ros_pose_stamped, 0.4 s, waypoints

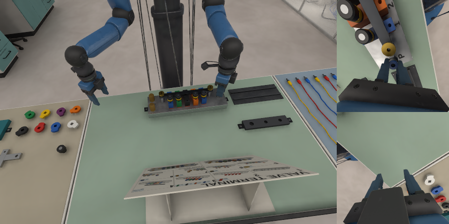R 338 -328 87, -1 0 -100, 92 -40 0, 60. L 327 229 66, 1 1 -100, -87 49 0, 23. Base. Camera 870 23 659, -60 -5 -80, 1 100 -7
right_pose: {position: {x: 0.3376, y: -0.3276, z: 0.0872}, orientation: {x: -0.837, y: -0.547, z: 0.003, w: 0.000}}
right_gripper: {position: 0.0599}
left_pose: {position: {x: 0.3272, y: 0.2295, z: 0.0656}, orientation: {x: -0.505, y: 0.863, z: 0.000, w: 0.005}}
left_gripper: {position: 0.0227}
base: {forward: 0.0000, left: 0.0000, turn_left: 0.000}

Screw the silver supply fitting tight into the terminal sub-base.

right_pose: {position: {x: 0.3366, y: -0.3283, z: 0.0873}, orientation: {x: -0.837, y: -0.548, z: 0.003, w: 0.000}}
left_pose: {position: {x: 0.3225, y: 0.2270, z: 0.0652}, orientation: {x: -0.047, y: 0.999, z: -0.001, w: -0.001}}
left_gripper: {position: 0.0126}
base: {forward: -0.0003, left: -0.0001, turn_left: 0.000}
